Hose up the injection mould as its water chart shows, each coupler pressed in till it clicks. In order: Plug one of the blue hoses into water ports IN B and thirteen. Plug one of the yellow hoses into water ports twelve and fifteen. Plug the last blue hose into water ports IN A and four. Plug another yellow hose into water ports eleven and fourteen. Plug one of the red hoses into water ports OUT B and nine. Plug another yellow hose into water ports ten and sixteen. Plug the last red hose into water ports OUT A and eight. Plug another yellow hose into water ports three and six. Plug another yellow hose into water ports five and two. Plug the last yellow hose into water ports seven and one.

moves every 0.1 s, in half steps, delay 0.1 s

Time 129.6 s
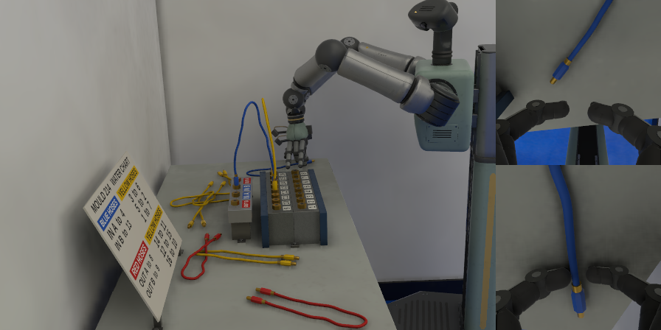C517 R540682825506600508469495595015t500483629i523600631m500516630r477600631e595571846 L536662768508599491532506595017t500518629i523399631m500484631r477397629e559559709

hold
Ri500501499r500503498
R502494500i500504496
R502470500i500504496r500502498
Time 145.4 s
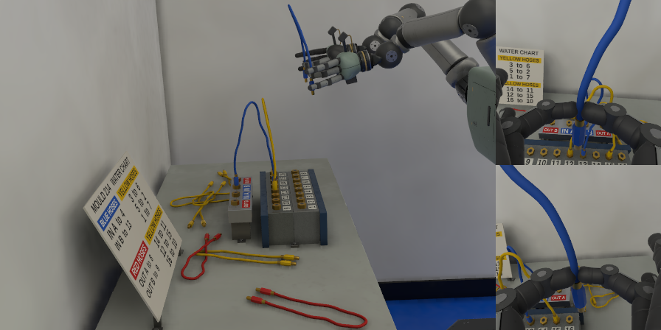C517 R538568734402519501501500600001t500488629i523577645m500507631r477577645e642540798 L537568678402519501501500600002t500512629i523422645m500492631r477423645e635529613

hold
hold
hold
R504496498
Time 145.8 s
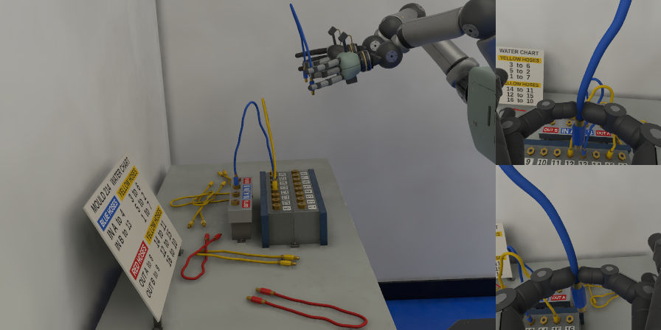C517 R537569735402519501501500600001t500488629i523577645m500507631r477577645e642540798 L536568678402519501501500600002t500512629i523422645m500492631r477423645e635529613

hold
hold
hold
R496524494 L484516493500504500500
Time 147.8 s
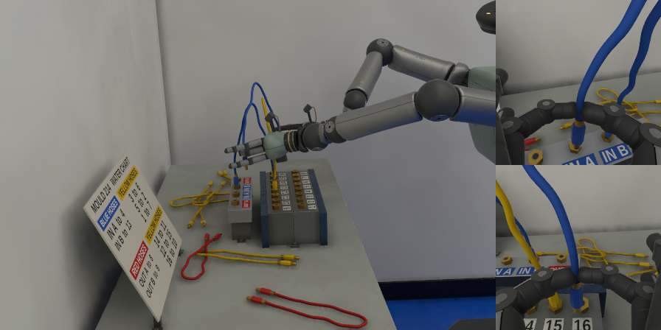C517 R514629722402520498498500600000t500489629i523576646m500507631r477575646e613569786 L484622673409521535536500593001t500511629i523422645m500493630r477422645e607575600

R482524499r500502499e488534500 L455552518
R486520501498500500500i500501499 L461542518
R488514500 L472530513
R496508498 L488514506
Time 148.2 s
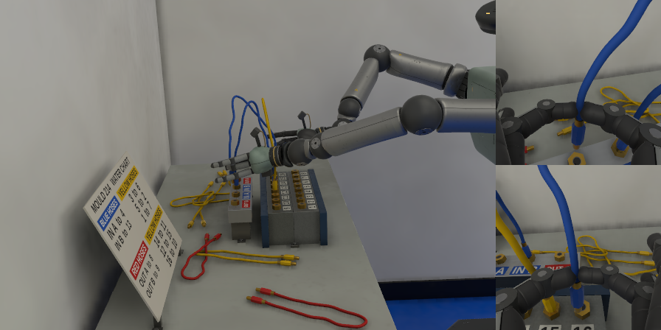C517 R510634722402521498498500600000t500489629i523576646m500507631r477576646e610573785 L473633677409521535536500593000t500511629i523422645m500493630r477422645e601586611

Ri500501500 Lt500484488m500525480r500501500
Rr500501500 Lt500487491i500503501m500521485r500502501
Lt500490494i500505502m500516490r500503501
Lt500491495i500502501m500514492
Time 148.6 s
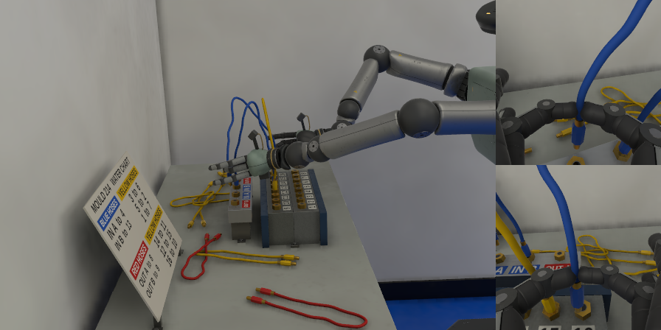C517 R510635722402520498498500600000t500489629i523578645m500507631r477578645e610574784 L473634677409521535536500593001t500511629i523424645m500493630r477423646e600589614

Lr500501500
Li500498499r500499499
Li500498499m500515491r500498499
L506500498
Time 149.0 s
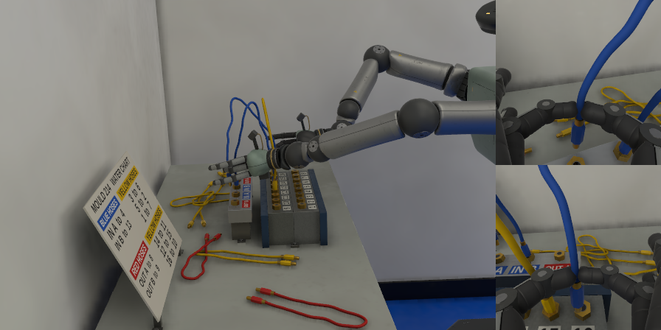C517 R509635722402521498498500600000t500489629i523578645m500507631r477578645e610574784 L472634677409521535536500593001t500511629i523424646m500492631r477425646e600589614

L516506493
L524510491r500499500
L522512493i500499500
L514512497
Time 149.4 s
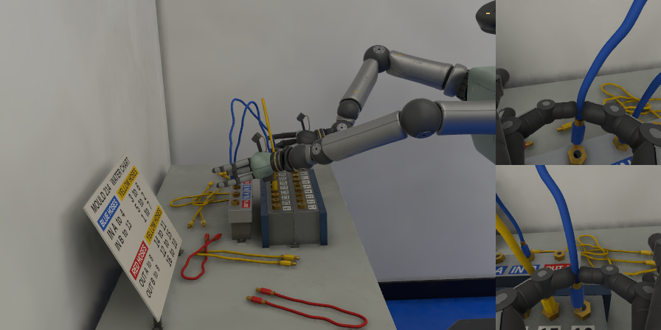C517 R509635722402521498498500600000t500489629i523578645m500507631r477578645e610574784 L475636676409521535536500593001t500511629i523423645m500492631r477423645e600588611

L504512502
L498512502
L498512502
L498512502
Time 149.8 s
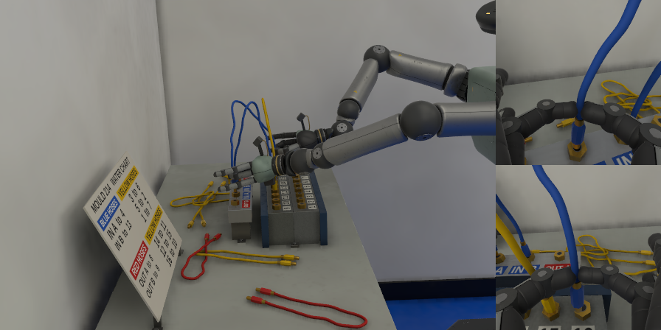C517 R509635722402521498498500600000t500489629i523578645m500507631r477578645e610574784 L476639676409521535536500593001t500511629i523422645m500492631r477423645e600590611

L498510502
L500510502
Lt500489493m500516489
L502506500t500488492m500519487
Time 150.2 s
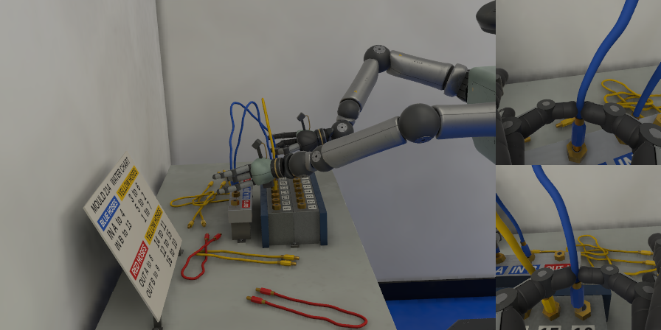C517 R510635722402520498498500600000t500489629i523578645m500507631r477578645e610574784 L475641677409520535536500593001t500511629i523422645m500492631r477423645e600592613

Lt500486490m500522484
Lt500484489m500524482
L506506498t500482487m500527478
L510510496
L514514495
hold
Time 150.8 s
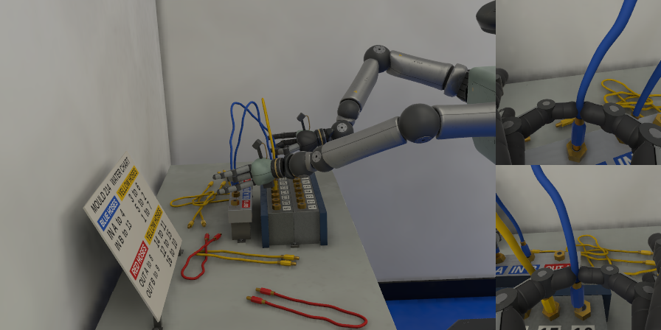C517 R510635722402520498498500600000t500489629i523578645m500507631r477578645e610574784 L475641676409520535536500593000t500511629i523422645m500493631r477423645e600592612

hold
hold
hold
hold
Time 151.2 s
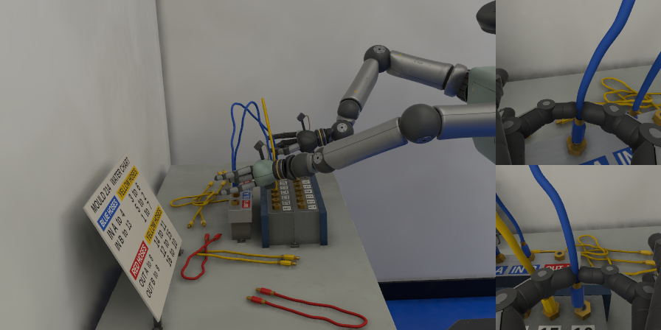C517 R510635722402520498498500600000t500489629i523578645m500507631r477578645e610574784 L476642676409520535536500593000t500511629i523422645m500493630r477423645e600592612

L506512498
L508518496
L508524496
L506530498
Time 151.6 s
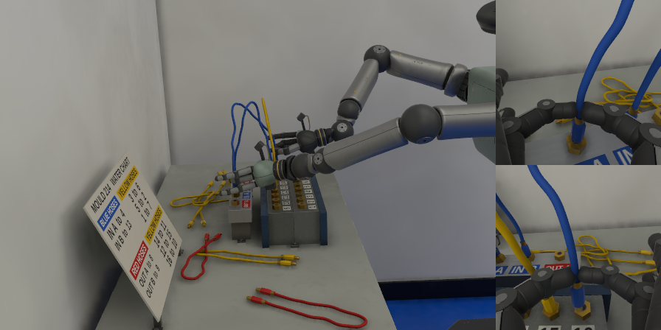C517 R510635722402520498498500600001t500489629i523578645m500507631r477578645e610574784 L477642676409520535536500593000t500511629i523422645m500493630r477423645e600592611

L504534498
L504540498
L504544498
L504542498
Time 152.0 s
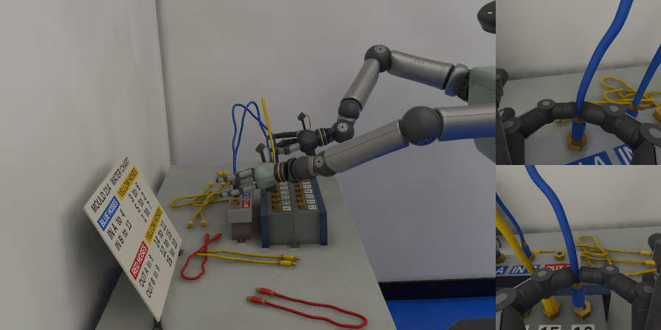C517 R510635722402520498498500600001t500489629i523578645m500507631r477578645e610574784 L477644676408519535536500593000t500511629i523422645m500493630r477423645e600594612

L504544498
hold
hold
hold
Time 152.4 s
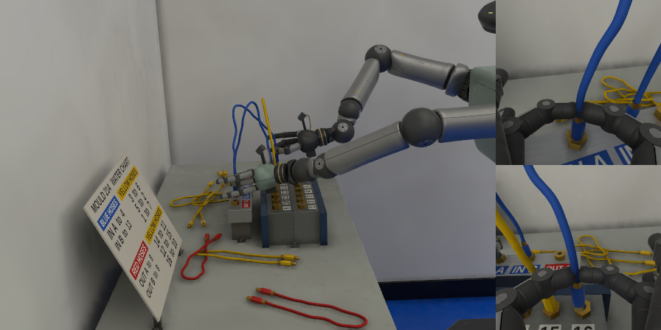C517 R510635722402520498498500600001t500489629i523578645m500507631r477578645e610574784 L477644676408519535536499593000t500511628i523422645m500493630r477423645e600595612

hold
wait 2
L506522498
L506502498t500486491i500495498m500522484r500495497
L504502498t500495496i500486492m500509494r500486492
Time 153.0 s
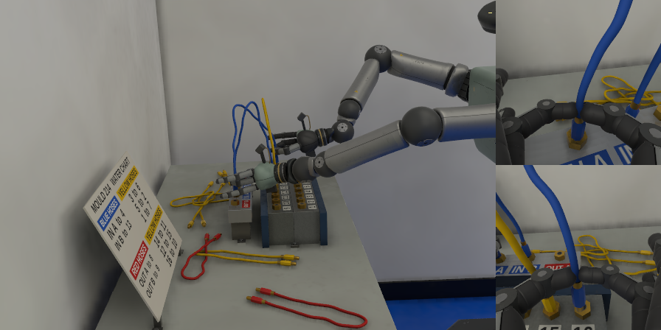C517 R510635722402520498498500600001t500489629i523578645m500507632r477578645e610574784 L477644676408520535536500593000t500511629i523422645m500493630r477423645e600594612

L508504498t500504500i500483490m500496500r500482490
R504494500500500500500 L522504493t500505500i500481487m500493500r500482489
L535502487498500496500t500501501m500496501r500487490
L539484482496500490500t500503500i500493494m500495500r500494495
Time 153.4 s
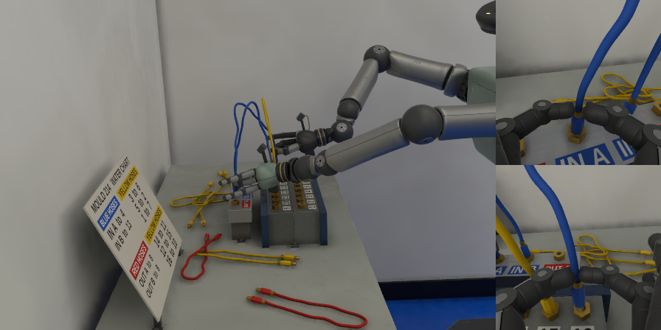C517 R509635722402521498498500600001t500489629i523578645m500507632r477578645e610574784 L480645675409522535536500593009t500514629i523402633m500488630r477402633e600592610

L541468484493500482500t500504500m500496500r500496496
L543460484489500474500
R506498496 L541456480489500470500i500497497r500497497
R515492473500498500500 L539448468491496472500
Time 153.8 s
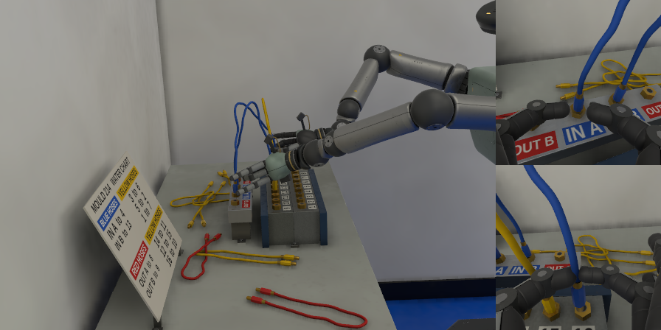C517 R510635722402521498498500600001t500489629i523578645m500507632r477578645e610574784 L488638671413536533535500593016t500517629i523400632m500484630r477401632e604581602

R526482447500494500500 L536442455491494476500
R537472420500492500500 L534432439493490482500
R546468404500492500500 L529424427495486486500
R552464392500490500500 L525420419498484490500e534468461
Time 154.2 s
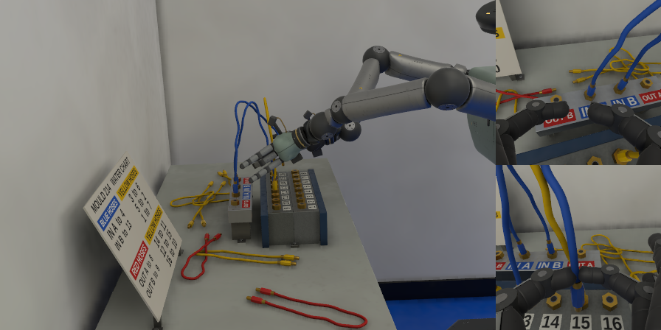C517 R516631709402521494494500600001t500489629i523578645m500507632r477578645e609574781 L496626660418551526530500596017t500518629i523400631m500484630r477400631e611568596

R552464392500490500500 L523420417498484494500
R544474394500490500500 L523422417498484494500
R528490405500492500500 L521420419498484496500
R501518432500494502500 L523418417500482496500
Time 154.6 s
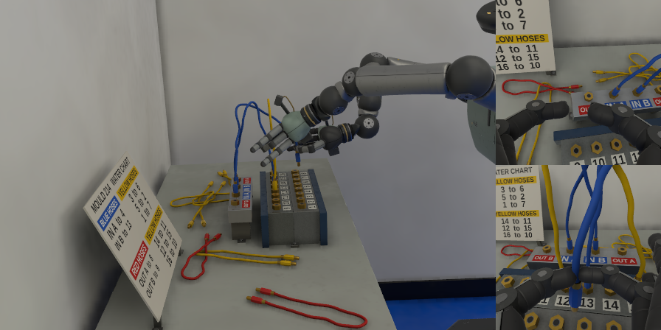C517 R526625686403521486486500599000t500489629i523578645m500507631r477578645e604579771 L501609642418555515518499598017t500518629i523400631m500484630r477400631e620560587

R475542463 L523422421500484496500
R465546483t500510494m500484489 L519428429498484498500
R470538495t500512493m500481487 L518438437498486498500
R482522503t500513491m500479484 L514450453498490498500
